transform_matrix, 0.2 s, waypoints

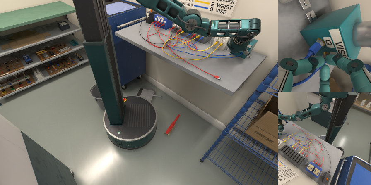R 733 0 935, 67 41 -62, 74 -37 56, 5, tips 0 -9 149, 9 5 153, -11 6 150. Base. Camera 162 -794 1391, -6 69 -72, 100 4 -3
matrix: 0.003 0.740 0.672 0.733 0.833 -0.374 0.408 0.000 0.553 0.558 -0.618 0.935; gripper: 0.005; thumb: 0.000 -0.009 0.149; index: 0.009 0.005 0.153; middle: -0.011 0.006 0.150
base: 0.000 0.000 0.000

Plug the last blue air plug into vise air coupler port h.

matrix: 0.001 0.744 0.669 0.743 0.836 -0.368 0.408 0.009 0.549 0.559 -0.622 0.937; gripper: 0.013; thumb: 0.000 0.012 0.135; index: 0.008 0.006 0.153; middle: 0.019 -0.011 0.124
